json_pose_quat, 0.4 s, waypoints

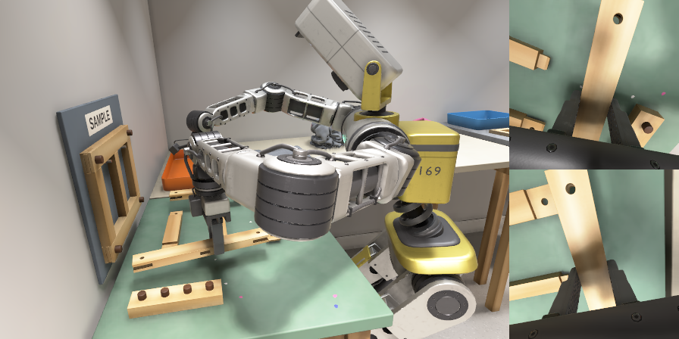R 502 -17 57, 0 0 -100, 36 -93 0, 35. L 381 257 54, 0 0 -100, -51 86 0, 35. Base. Camera 166 802 408, 21 -92 -32, -98 -21 -5
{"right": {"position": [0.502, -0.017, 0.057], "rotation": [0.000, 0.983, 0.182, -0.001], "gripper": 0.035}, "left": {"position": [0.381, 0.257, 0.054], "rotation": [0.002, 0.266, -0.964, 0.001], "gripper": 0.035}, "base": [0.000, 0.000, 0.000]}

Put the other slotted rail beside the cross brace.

{"right": {"rotation": [0.000, 0.984, 0.177, 0.000], "gripper": 0.025}, "left": {"position": [0.386, 0.252, 0.056], "rotation": [0.001, 0.531, -0.847, 0.001], "gripper": 0.000}, "base": [0.000, 0.000, 0.001]}
